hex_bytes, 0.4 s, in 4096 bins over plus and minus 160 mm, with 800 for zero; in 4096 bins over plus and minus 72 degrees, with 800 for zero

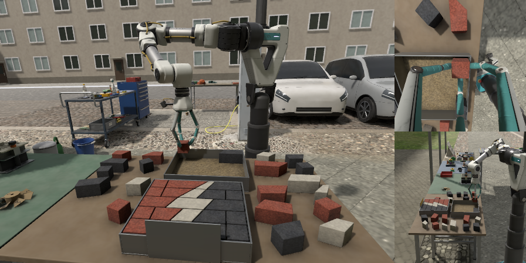R -63 309 879, 0 100 0, 60 0 80, 42, tips 0 -29 199, 26 16 199, -18 11 199. Base. Camera 404, -1 28 96, 100 2 0

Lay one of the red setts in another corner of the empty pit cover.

8418088FA800800800D8C800800800800800800800800800800800800
